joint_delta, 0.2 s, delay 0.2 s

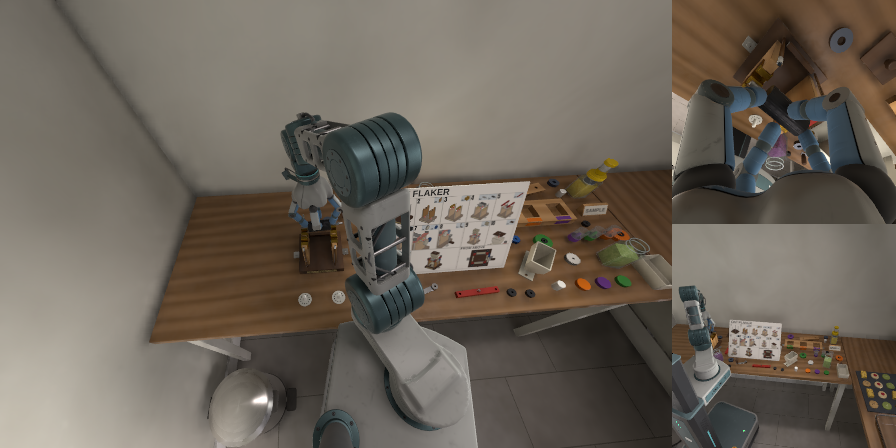R joints -44 4 13 112 3 64 112, 422 303 171, -11 -13 -99, 26 -96 9, 63, tips 0 -41 157, 19 0 151, 0 41 158, -19 0 151. Torso joints 586. Base. Head 10 55. Camera 11 176 767, 56 10 -82, 17 -98 0

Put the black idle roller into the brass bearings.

R495496510503510485501485t500515496i500500500m500474491r501500500 B500500500
